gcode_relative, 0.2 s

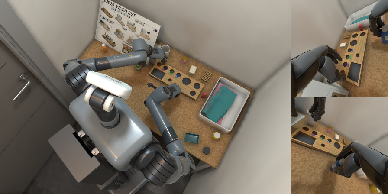R 445 51 112, 0 0 -100, 100 -2 0, 20, tips 17 28 124, 25 63 125, 6 64 124, -14 58 120. L 511 240 141, 0 0 -100, -89 45 0, 44, tips 17 -17 123, 26 -76 125, 6 -77 124, -15 -78 121. Base. Camera -6 -244 1408, 24 27 -93, 76 -66 0

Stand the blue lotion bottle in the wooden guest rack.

T1 G91 G1 X22.7 Y11.2 Z0.6 A0.0 B0.0 C2.1 S4.9
T2 G91 G1 X-9.5 Y12.0 Z2.0 A-0.2 B0.0 C6.6 S43.5
